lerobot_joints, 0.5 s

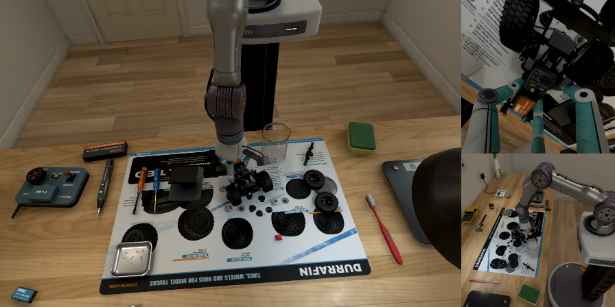R joints 13 67 91 22 56, 448 -91 46, 0 0 -100, 35 -94 0, 33, tips 0 -29 123, 23 13 122, -13 7 119. Torso joints 685. Camera 840 -83 610, -62 -2 -79, 5 100 -6
{"j1.pos": 13.3, "j2.pos": 67.1, "j3.pos": 91.3, "j4.pos": 21.7, "j5.pos": 56.2, "grip.pos": 28, "thumb_x.pos": 0.0, "thumb_y.pos": -28.7, "thumb_z.pos": 122.9, "index_x.pos": 22.6, "index_y.pos": 13.1, "index_z.pos": 122.2, "middle_x.pos": -12.9, "middle_y.pos": 7.5, "middle_z.pos": 119.1, "t1.pos": 685.5}

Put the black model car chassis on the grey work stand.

{"j1.pos": 20.5, "j2.pos": 61.0, "j3.pos": 85.7, "j4.pos": 36.1, "j5.pos": 59.6, "grip.pos": 15, "thumb_x.pos": 0.0, "thumb_y.pos": -4.8, "thumb_z.pos": 113.2, "index_x.pos": 0.6, "index_y.pos": -2.5, "index_z.pos": 110.1, "middle_x.pos": 0.1, "middle_y.pos": -3.5, "middle_z.pos": 111.4, "t1.pos": 685.5}
